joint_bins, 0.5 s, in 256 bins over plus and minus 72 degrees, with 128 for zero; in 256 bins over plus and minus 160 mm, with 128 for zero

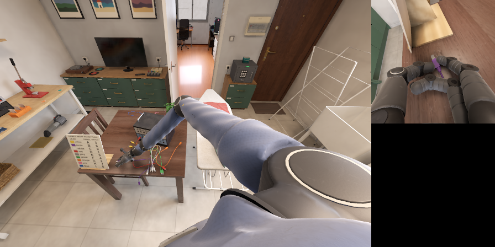R joints 73 14 -133 71 8 -6 -156, 889 108 763, 43 62 -66, 63 -73 -27, 0, tips 0 -8 166, 15 16 177, -15 -25 119. Torso joints 910. Base. Camera 127 -49 1730, 61 -39 -69, -54 -84 0

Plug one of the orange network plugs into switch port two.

128 128 128 128 128 128 128 16 128 101 137 128 155 135 128 128 128 128 128 128 128
